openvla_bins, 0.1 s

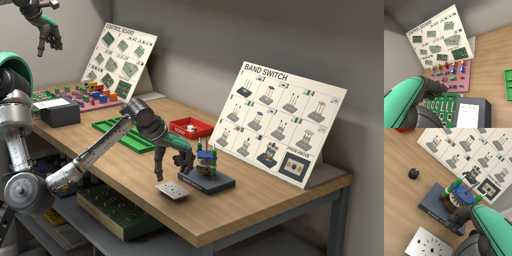R -52 120 1469, 0 94 34, 79 -20 57, 64, tips 15 8 125, 24 86 126, 6 86 126, -10 40 66, -21 39 60. L -483 -265 1868, -1 94 34, -32 32 -89, 96, tips 15 12 123, 21 -106 124, 4 -106 125, -13 -107 122, -28 -104 102. Base. Camera 1525, 1 -94 -34

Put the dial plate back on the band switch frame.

128 131 129 128 128 128 170 128 128 128 128 128 128 128 128 128 128 128 128 128 128 128 128 128 128 128 128 128 255 128 128 128 128 128 128 128 128 128 128 128 128 128 128 128 128 128 128
